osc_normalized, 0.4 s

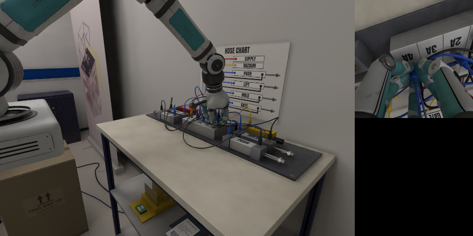R 716 -75 72, 31 10 -95, 89 33 32, 6, tips 0 -14 143, 11 -2 145, 5 8 145, -6 8 145, -11 -2 145. Base. Camera 130 -552 324, 59 75 -30, 79 -62 -1

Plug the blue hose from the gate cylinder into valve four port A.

[-0.001, -0.005, 0.027, 0.000, 0.000, 0.000, 0.65, 0.000, -0.164, 0.093, 0.261, -0.086, 0.164, 0.166, 0.220, 0.168, -0.154, 0.210, 0.156, -0.256, -0.084, 0.163, 0.000, 0.000, 0.000]
